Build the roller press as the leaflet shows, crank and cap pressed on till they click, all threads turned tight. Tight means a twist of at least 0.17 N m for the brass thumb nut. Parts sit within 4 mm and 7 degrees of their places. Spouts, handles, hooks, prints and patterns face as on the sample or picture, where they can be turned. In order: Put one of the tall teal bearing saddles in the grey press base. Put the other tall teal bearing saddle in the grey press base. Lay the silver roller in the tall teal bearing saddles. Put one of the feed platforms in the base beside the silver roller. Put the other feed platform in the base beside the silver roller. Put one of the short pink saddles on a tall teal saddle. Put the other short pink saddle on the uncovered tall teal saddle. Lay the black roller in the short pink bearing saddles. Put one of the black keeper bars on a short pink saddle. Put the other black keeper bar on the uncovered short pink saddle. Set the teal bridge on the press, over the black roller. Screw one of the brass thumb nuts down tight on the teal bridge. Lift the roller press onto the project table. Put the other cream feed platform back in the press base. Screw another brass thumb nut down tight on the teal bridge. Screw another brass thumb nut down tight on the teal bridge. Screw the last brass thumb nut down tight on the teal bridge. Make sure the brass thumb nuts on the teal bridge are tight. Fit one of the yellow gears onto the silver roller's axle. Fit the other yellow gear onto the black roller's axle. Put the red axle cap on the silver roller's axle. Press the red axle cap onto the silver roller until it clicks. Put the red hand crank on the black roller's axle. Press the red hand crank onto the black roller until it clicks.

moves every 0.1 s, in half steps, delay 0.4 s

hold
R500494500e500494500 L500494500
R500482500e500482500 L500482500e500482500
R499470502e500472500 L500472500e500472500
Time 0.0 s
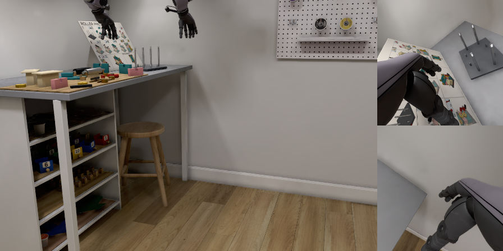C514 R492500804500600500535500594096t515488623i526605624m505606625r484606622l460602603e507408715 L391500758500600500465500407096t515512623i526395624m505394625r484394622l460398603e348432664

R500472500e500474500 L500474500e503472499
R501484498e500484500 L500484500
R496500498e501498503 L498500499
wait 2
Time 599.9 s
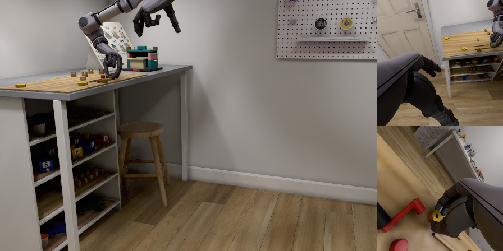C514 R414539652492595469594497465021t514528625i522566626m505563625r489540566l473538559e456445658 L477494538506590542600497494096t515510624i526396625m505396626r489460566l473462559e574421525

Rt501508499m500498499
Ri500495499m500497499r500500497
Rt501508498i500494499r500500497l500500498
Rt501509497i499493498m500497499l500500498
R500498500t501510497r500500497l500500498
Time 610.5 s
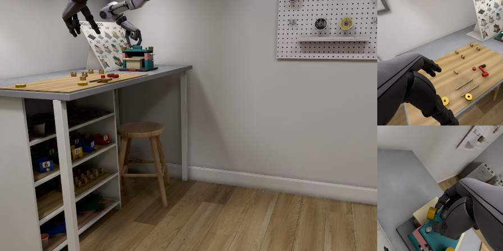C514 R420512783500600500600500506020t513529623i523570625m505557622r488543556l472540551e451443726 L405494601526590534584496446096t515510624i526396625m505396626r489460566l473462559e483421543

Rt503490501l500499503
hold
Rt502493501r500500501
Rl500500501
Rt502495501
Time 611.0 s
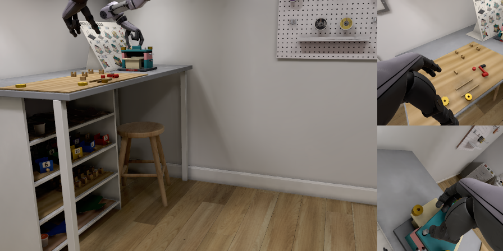C514 R421512783500600500600500506039t515519624i523574625m505573625r489540565l473538558e451443726 L405494601526590534584496446096t515510624i526396625m505396626r489460566l473462559e483421543

hold
R498498499t501498501
R498492499
R499484502t501500500
R499478502t500500499i500503500m500504500
R500478500t499502499
R500480500500494500500i500502500
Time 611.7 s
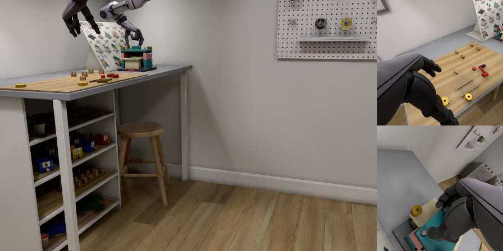C514 R420511783500600500600500506043t516516625i523574625m505573625r489540566l473538560e451443726 L405494601526590534584496446096t515510624i526396625m505396626r489460566l473462559e483421543

R502488505500458500500t499502500
R504494511500418500500
R505500509498400499500
R504500511500394500500
R505500513502394501500
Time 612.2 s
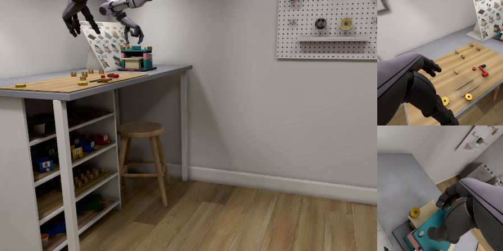C514 R420506784500600500600500508045t516516624i523576625m505576625r489540566l473538560e453444727 L405494601526590534584497446096t515510624i526396625m505396626r489460566l473462559e483421543

R505500513502394501500
R503500513502394501500
R502500514499392502500
R505500513499396502500
R504498515499394502500
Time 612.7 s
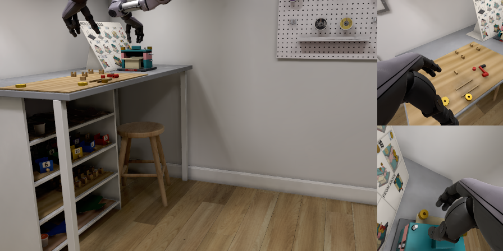C514 R421506787500600499559500581044t515517624i523576625m505577625r489540566l473538560e473448720 L405494601526590534584496446096t515510624i526396625m505396626r489460566l473462559e483421543

R503500513499396502500
R503500513498398504500
R503498513498406504500
R503496513500420504500
R502502510499434502500
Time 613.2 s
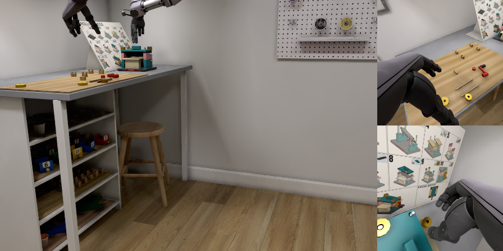C514 R422506790502600500466501594044t515517624i523576625m505577625r489540566l473538560e500439728 L405494601526590534584496446096t515510624i526396625m505396626r489460566l473462559e483421543

R502514505499462502500
R499522502
R501532498
R500530500
R499522502
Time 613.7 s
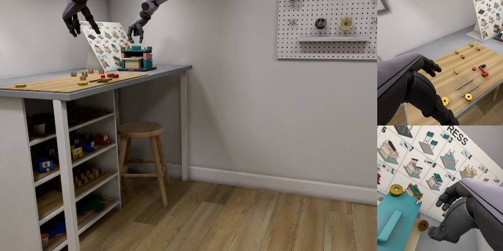C514 R423506793501600500409501541044t515517624i523576625m505577625r489540566l473538560e507424743 L405494601526590534584497446096t515510624i526396625m505396626r489460566l473462559e483421543

R502514501
R502506501
R500502500
hold
hold
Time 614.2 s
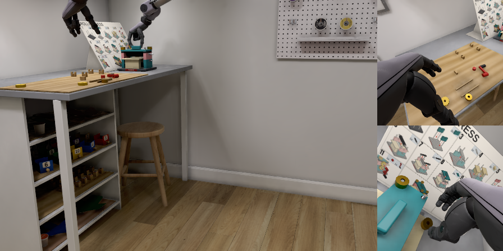C514 R422513793500600500407500536044t515517624i523576625m505577625r489540566l473538560e503428741 L405494601526591534584497446096t515510624i526396625m505396626r489460566l473462559e483421543

R500510500501496498500
R500520500501490498500
R500532500500486500500
R500536500500486500500
R498532499
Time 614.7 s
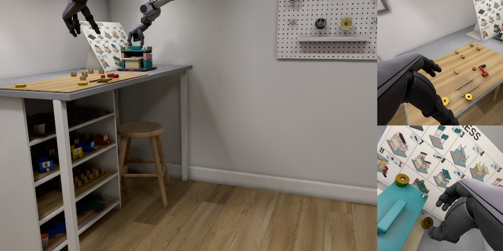C514 R423514793500600500407500536044t515517624i523576625m505577625r489540566l473538560e502429741 L405494601526590534584497446096t515510624i526396625m505396626r489460566l473462559e483421543

R499524497
R500518500
R500514500t500502500i500498500m500498500
R499510502t500505500i500495500m500495500
R502506501m500495500
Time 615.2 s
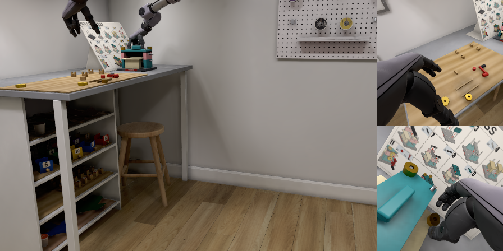C514 R422522793500600500404500527044t515517624i523576625m505577625r489540566l473538560e497432740 L405494601526591534584497446096t515510624i526396625m505396626r489460566l473462559e483421543

Rt500505500i500495500m500495500
Rt500504500i500495500m500495500
Rt500504500i500495500m500495500
Rt500504500i500495500m500495500
Rt500505500i500495500m500495500
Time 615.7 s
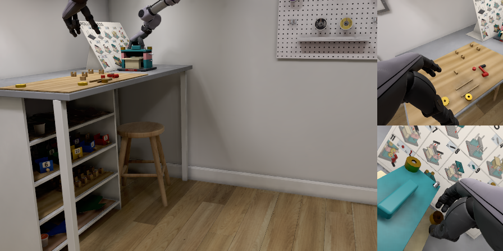C514 R422525793500600500404500527035t515522624i523572625m505572625r489540566l473538560e494434739 L405494601526590534584497446096t515510624i526396625m505396626r489460566l473462559e483421543

Rt500505500i500495500m500495500
Rt499500500i500499500m500495500
Rt500503499i500498499m500499499
Rt501510497i500496498m500497498r500500499l500500498
Rt501514497i500494499m500496498r500500497
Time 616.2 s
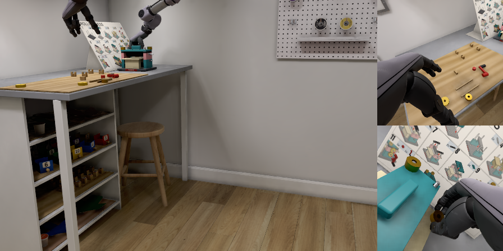C514 R423525793501600500404501527022t515527625i522565626m505564625r489540566l473538560e494434739 L405494601526590534584497446096t515510624i526396625m505396626r489460566l473462559e483421543

Rl500500497
R500492500t501511497m500495498r500500497
R500480500i499494498r500500497l500500498
R500462500l500500498
R500448500r500500497l500500498
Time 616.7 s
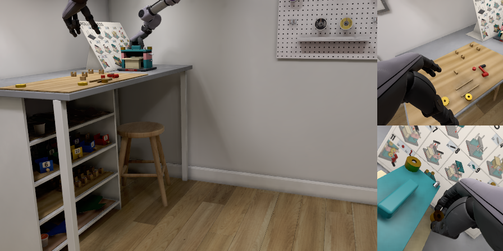C514 R423525793501600500404501527020t515529624i522564626m505563625r489540564l473538558e494434739 L405494601526590534584497446096t515510624i526396625m505396626r489460566l473462559e483421543

R500438500t501512497i499493498l500500498
R498436499500496500500t502513497m500494498r500501497l500501498
R493450496500480500500t502515496i499492498m500493498l500501498
R490470493500462500500m500493497r500501498l500501498
R487482491498446499500i499491497r500501498
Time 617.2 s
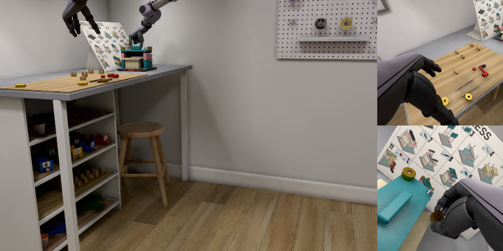C514 R423516793501600500404501527019t515529624i522564625m505563625r489541560l473538555e499430741 L405494601526590534584496446096t515510624i526396625m505396626r489460566l473462559e483421543

R485492490498436499500r500501499l500501499
R483494489497430501500
R482496487499428502500
R480496486499428502500
R480496486497430501500
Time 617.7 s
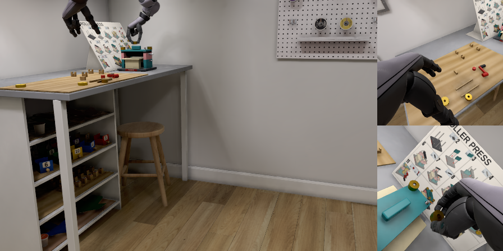C514 R421506792501600501400501496019t515529624i522563625m505562625r488542556l472539552e502420749 L405494601526590534584497446096t515510624i526396625m505396626r489460566l473462559e483421543

R482496487498430499500
R482498487498432499500
R484498488498436499500
R486498488500442500500
R487498489501452498500
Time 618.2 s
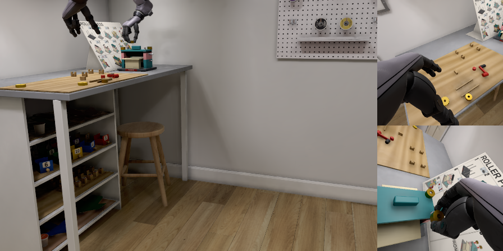C514 R416505788500600500423500436019t515529624i522563625m505562625r488542556l472540551e486425752 L405494601526591534584497446096t515510624i526396625m505396626r489460566l473462559e483421543

R489498490499462497500
R492498494498474499500
R495500497500482500500
R498500499
hold
